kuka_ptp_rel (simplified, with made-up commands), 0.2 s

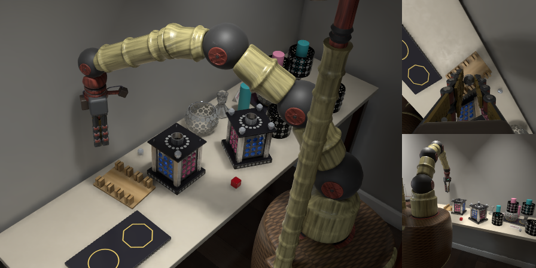R joints -36 35 17 66 0 61 -42, 619 422 1001, 1 0 -100, 98 -22 1, 21. Torso joints 222. Base. Camera -546 819 2056, 63 -42 -65, -52 -85 5

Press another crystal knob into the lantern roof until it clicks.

PTP_REL {A1 2.98, A2 -5.00, A3 1.57, A4 4.97, A5 0.00, A6 -1.52, A7 -2.97}
GRIP(0.0)
